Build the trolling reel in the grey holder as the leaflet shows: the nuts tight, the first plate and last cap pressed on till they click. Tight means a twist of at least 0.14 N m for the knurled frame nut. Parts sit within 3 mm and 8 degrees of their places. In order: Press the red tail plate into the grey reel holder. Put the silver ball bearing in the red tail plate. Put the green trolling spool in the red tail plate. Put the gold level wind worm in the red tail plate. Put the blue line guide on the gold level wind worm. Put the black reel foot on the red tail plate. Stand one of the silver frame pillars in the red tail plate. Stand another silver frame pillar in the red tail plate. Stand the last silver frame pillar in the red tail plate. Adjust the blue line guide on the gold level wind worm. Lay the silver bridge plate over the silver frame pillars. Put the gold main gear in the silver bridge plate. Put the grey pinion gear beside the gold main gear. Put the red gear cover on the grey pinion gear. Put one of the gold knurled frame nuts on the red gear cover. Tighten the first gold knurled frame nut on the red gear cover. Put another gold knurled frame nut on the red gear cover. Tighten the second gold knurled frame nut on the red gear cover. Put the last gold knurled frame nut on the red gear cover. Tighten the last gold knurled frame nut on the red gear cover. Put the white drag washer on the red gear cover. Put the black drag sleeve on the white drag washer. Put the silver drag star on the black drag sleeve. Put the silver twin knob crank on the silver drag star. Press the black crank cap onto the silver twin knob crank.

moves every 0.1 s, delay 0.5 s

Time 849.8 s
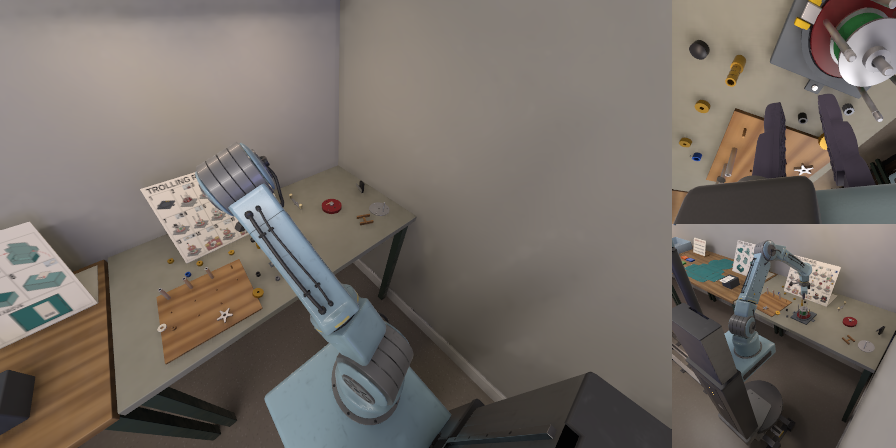C544 R430650395501600501596500474020e453558331

hold
hold
R500503501
R500508501
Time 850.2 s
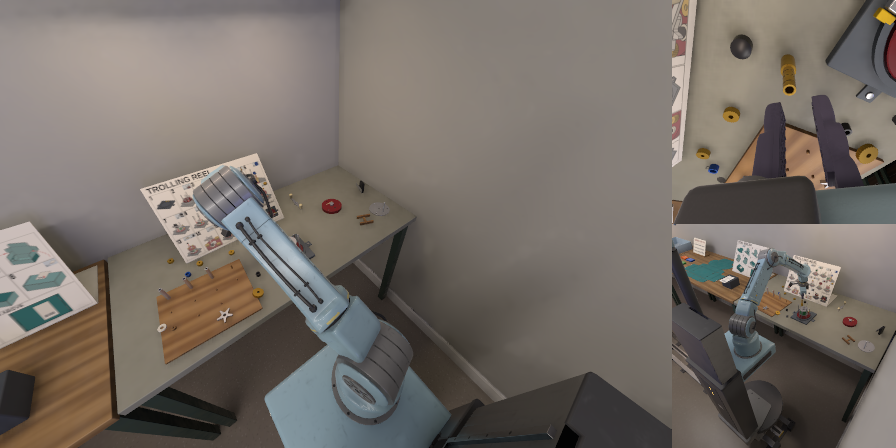C544 R419660398501600500597499475020e448567334

R500512501
R501513500
R500510500
R500506500
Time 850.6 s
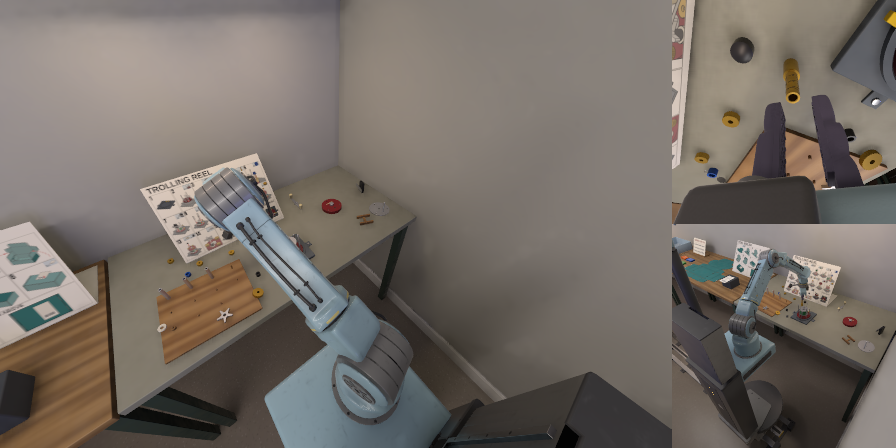C544 R419661398500600500597500476020e448567335

R501502500
R502501499
hold
R500500500
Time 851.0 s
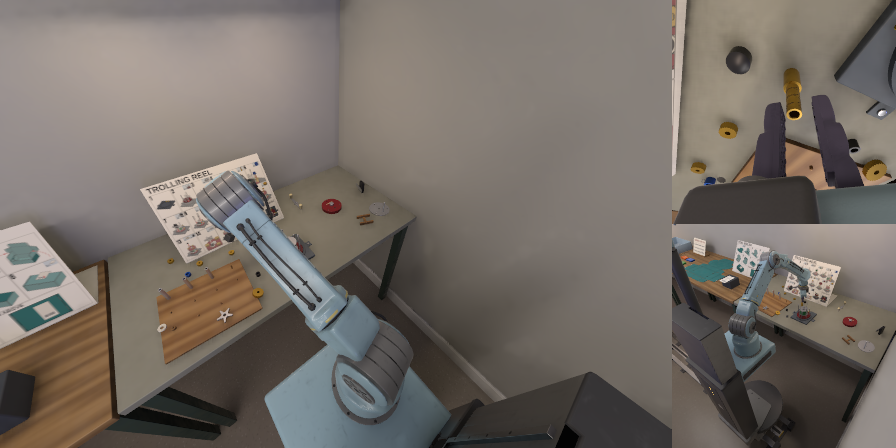C544 R419666398500600500597500476020e447570336

R500500500501500500480
R500500500
R500500500500500500500
hold
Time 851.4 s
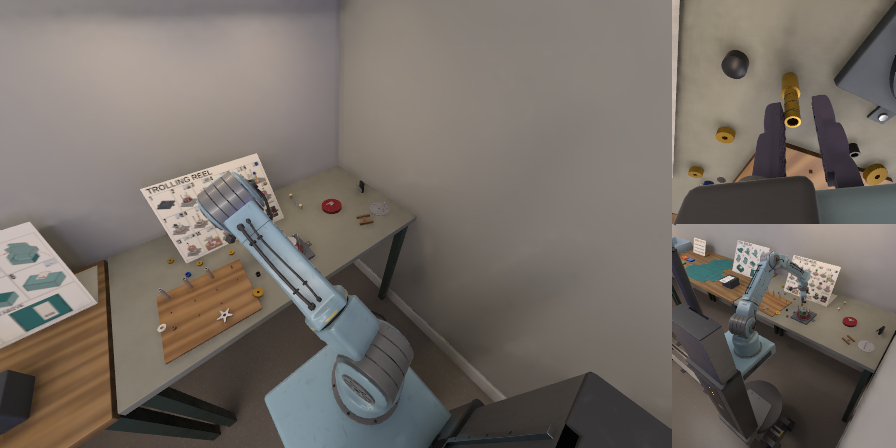C544 R420667398500600500597500476020e447570336

hold
hold
hold
hold
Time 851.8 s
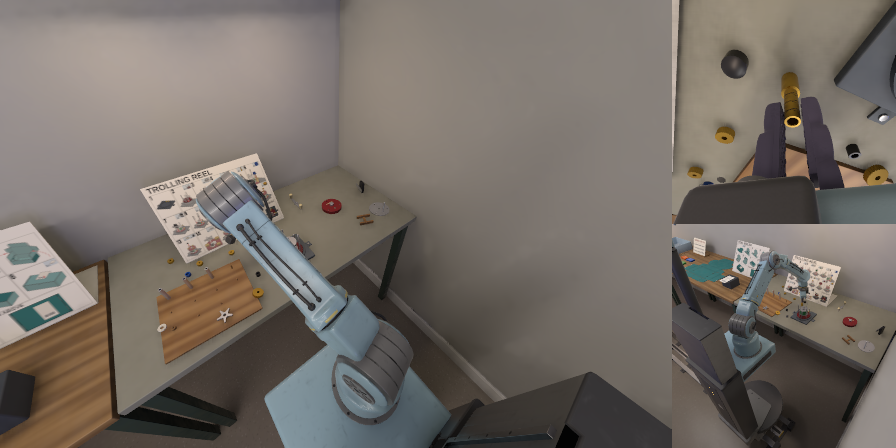C544 R420667398500600501597500476011e447570336

R500488500
R500474500
R503460500500501500500e506480489
R508452500
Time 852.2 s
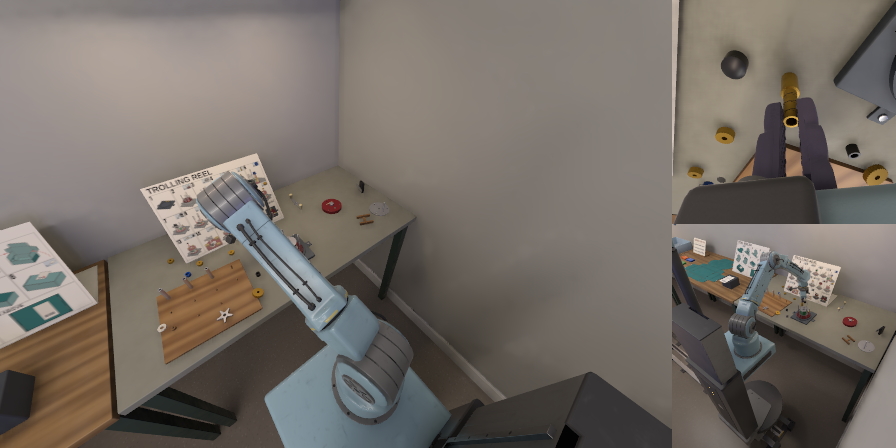C544 R420667398500600501597500476010e447570336

R516449501500501500500
R524452501500502500500
R531464501
R537476501
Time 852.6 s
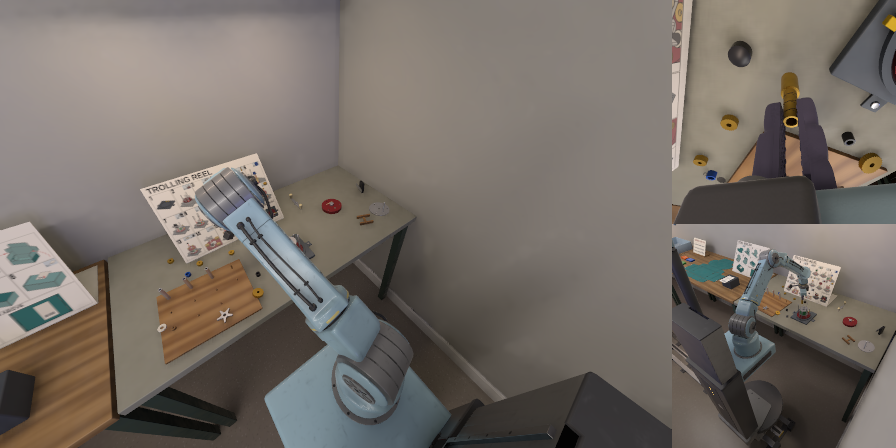C544 R420657398500600501597500475010e449565333

R543489502500501500500
R547497501500502500500
R543502501
R535506501
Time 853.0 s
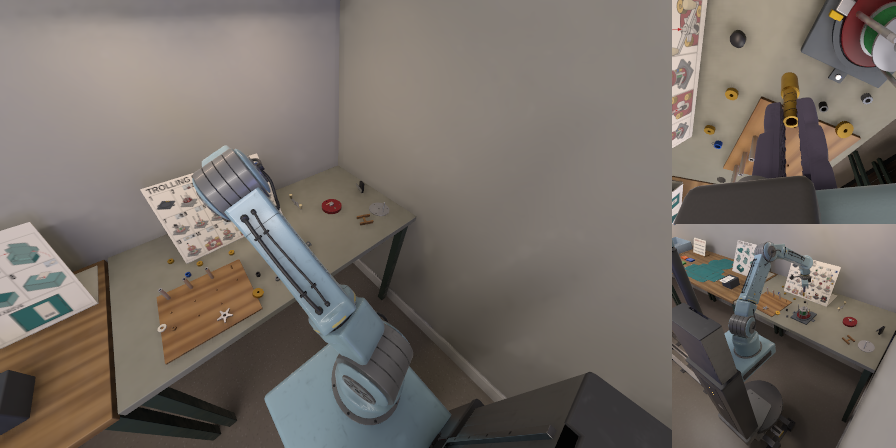C544 R430638398500600501596500473010e457553329

R526518501499501499500
R519527500
R511526500500501500500
R505518500
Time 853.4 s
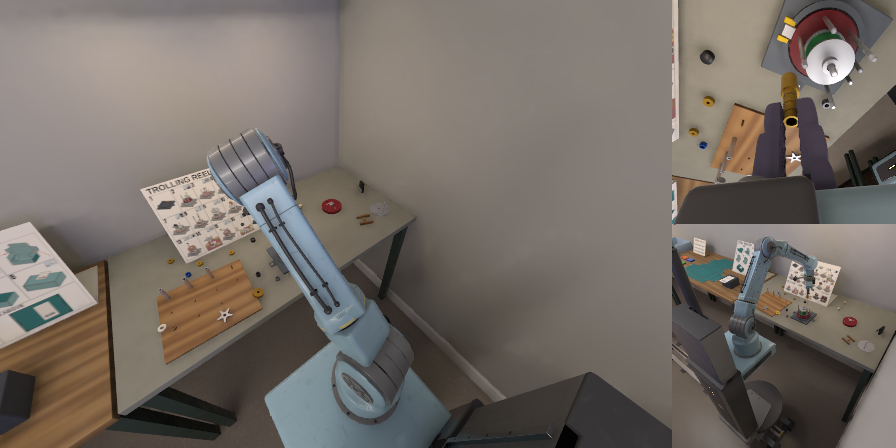C544 R449635399500600501596501471010e466545329

R502510500
hold
hold
hold
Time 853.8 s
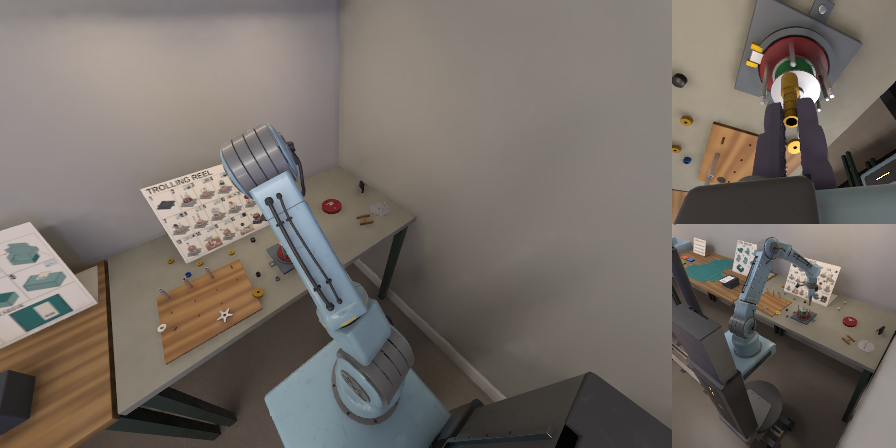C544 R457644399500600500595500470010e468547332

R499503500
R500506500
R500509500
R500509500
R500509500
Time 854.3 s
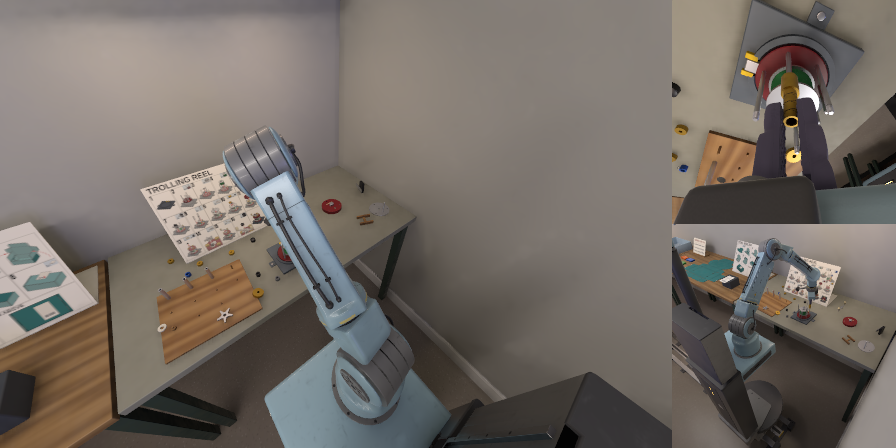C544 R458647399500600501595500470010e468548334

R500511500
R500517500
R500520500
R501517500
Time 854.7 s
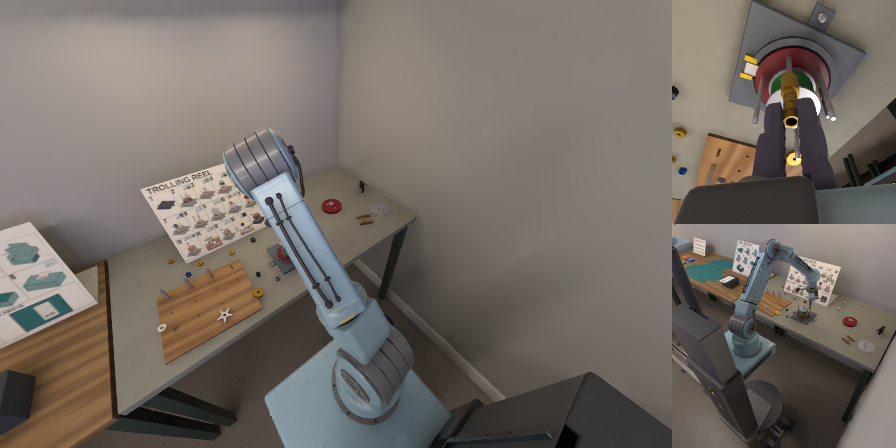C544 R458650399500600501595500470010e467549335

R500513500
R500508500
R500505500
hold
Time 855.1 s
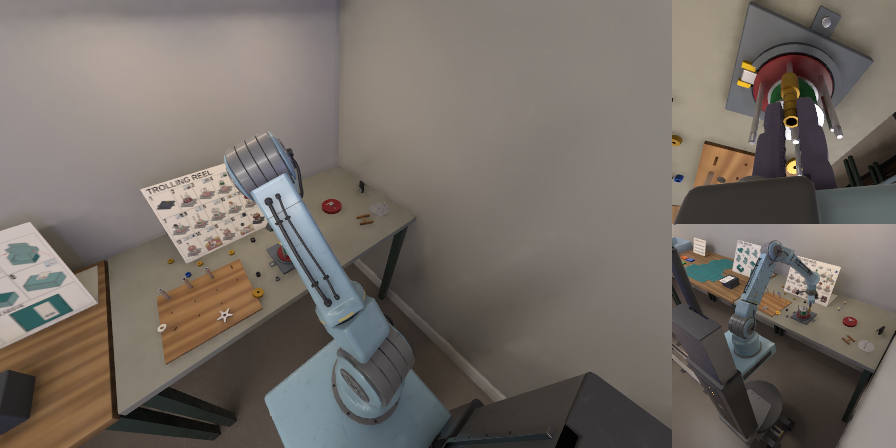C544 R458656399500600501595500470010e466552338

hold
hold
R500500500500500500510
R500500500500500500507
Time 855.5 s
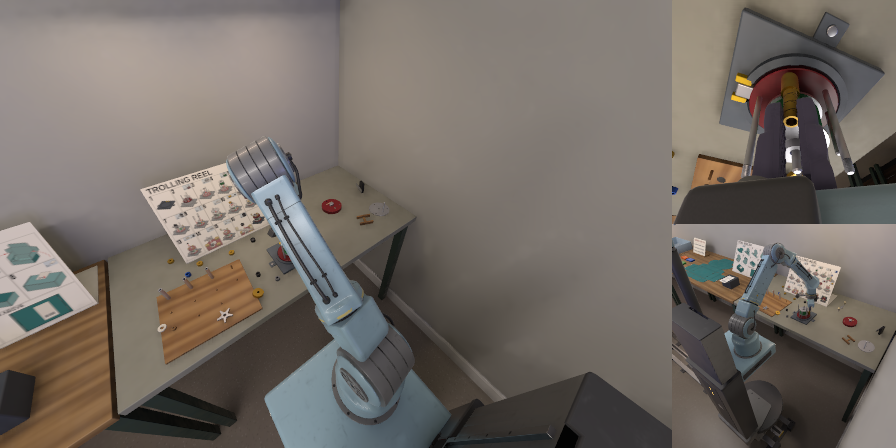C544 R458661399500600501595500470010e465554339

R500500500
hold
hold
R499499501
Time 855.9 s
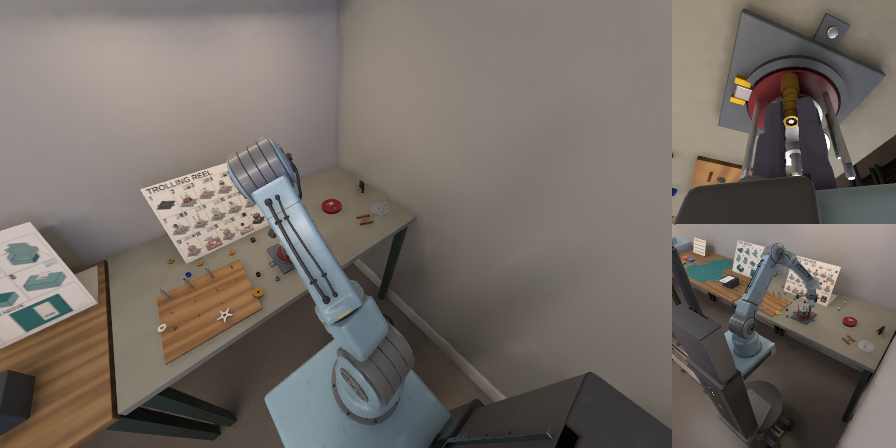C544 R458661399500600501595500470010e465555340

R498497501
R499488500
R499477499
R494466498
R488463496500499500500
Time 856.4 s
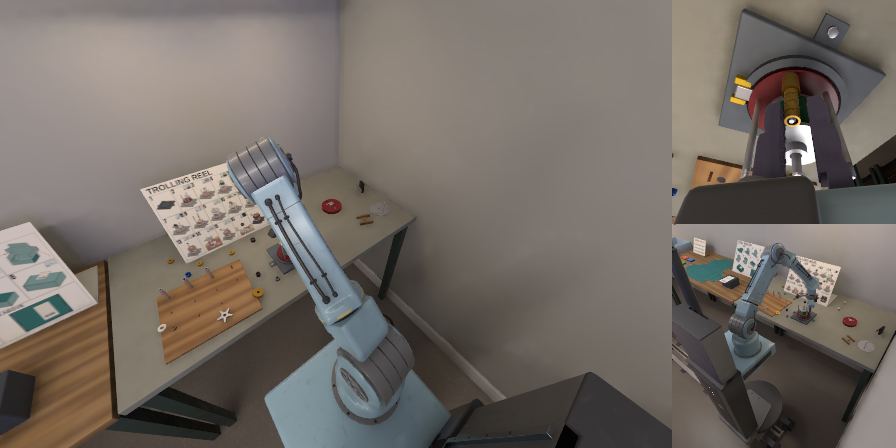C544 R458661399500600501595500470017e465555340

R479471492e494490481
R469482489500499500500
R459493485
R453497483500498500510
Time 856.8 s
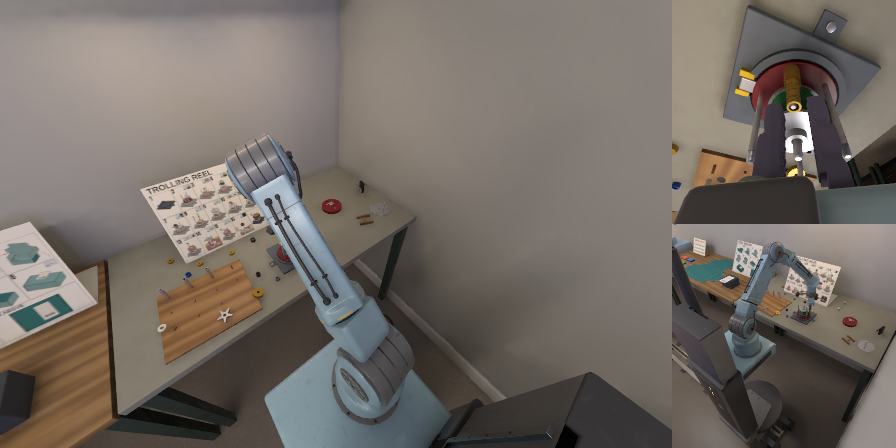C544 R457654399500600501595500470017e466550335

R449500481
R447501481500498500500
R448501481
R449500482500498500500
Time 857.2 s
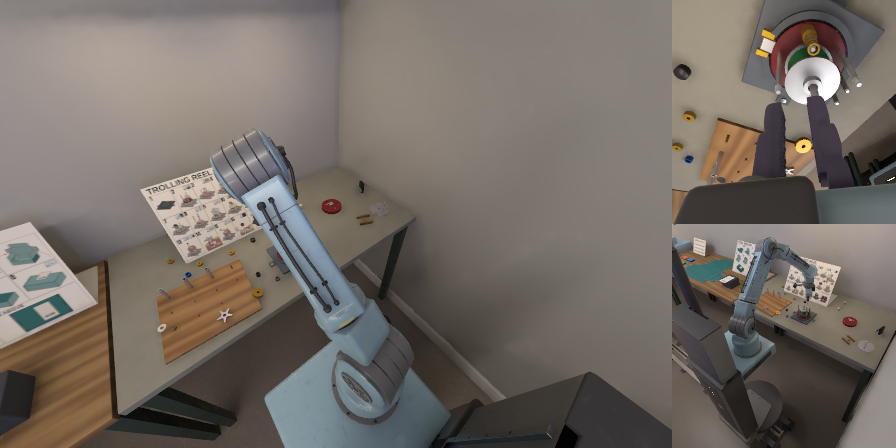C544 R446643395500600501596500471017e462548328

R448500481
R448500481500498501500
R448500481
R448500481500498500500
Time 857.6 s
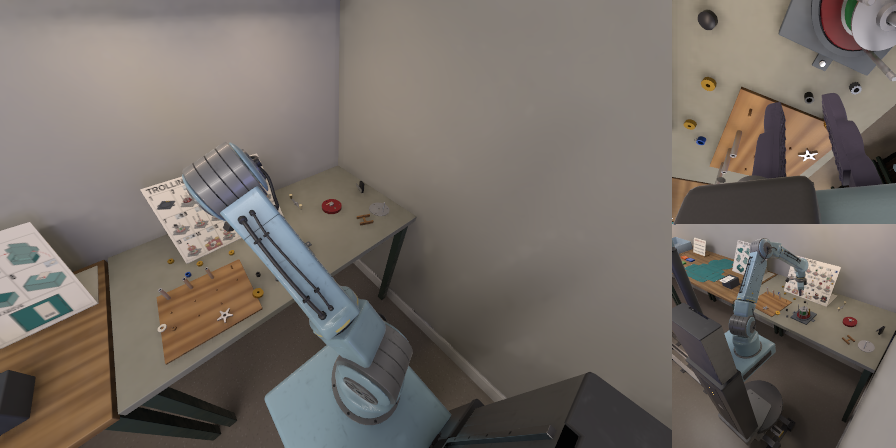C544 R424643387500600501596500474027e452552322

R448501481500498500500
R448503482500498500500
R451510482
R455520484500498500500
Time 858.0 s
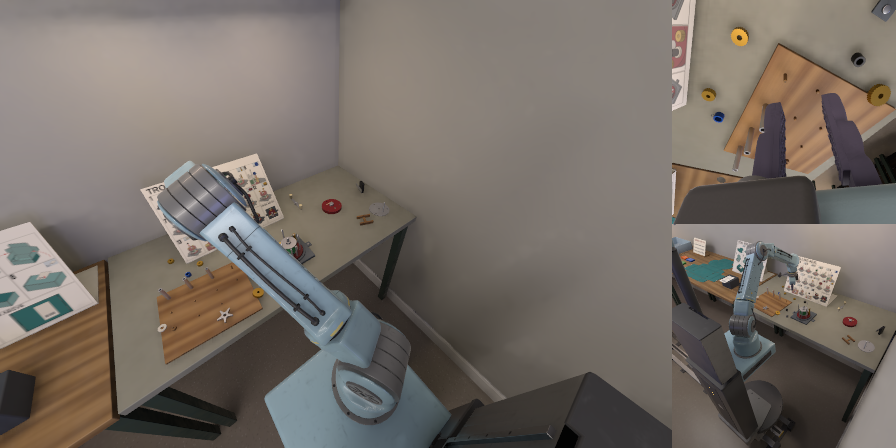C544 R402643380500600501597500476027e443559318

R462533486
R469542489500498501500
R479545493
R488541496
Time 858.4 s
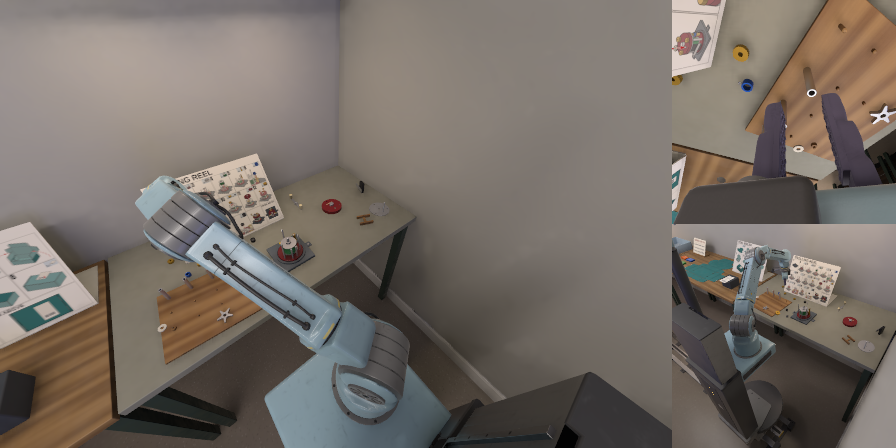C544 R379644372500600501598500479027e433573316

R495532498
R498521500
R500509501
R500503500
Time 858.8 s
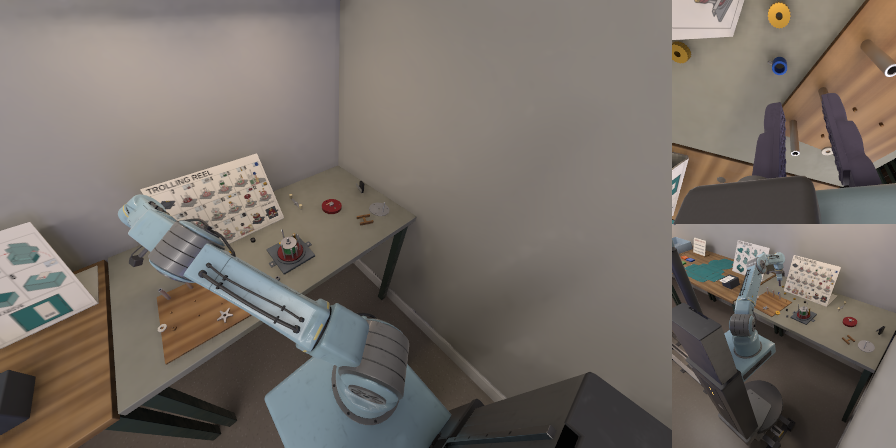C544 R364658366500600501598500481027e426591318

R500500500500499500500
R500500500
hold
R500500500500499500500
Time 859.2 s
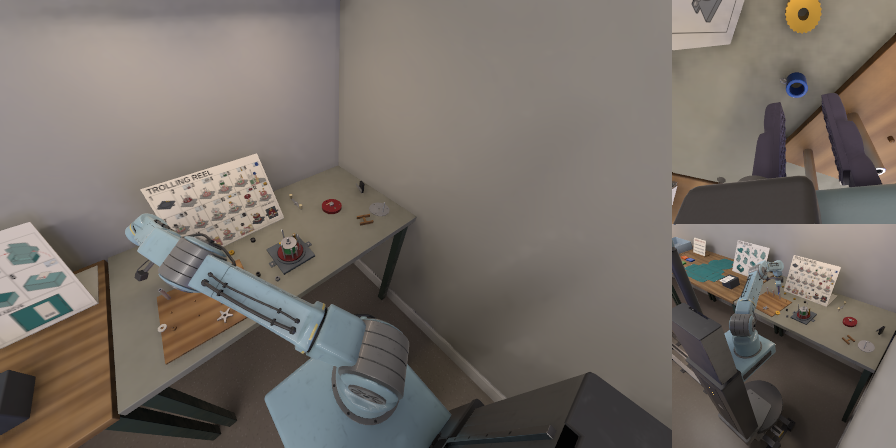C544 R361671366500600501598500481027e425598319

R500500499500493500500
R500500498500486500500
R500499498500477500500
R500500498500470500500
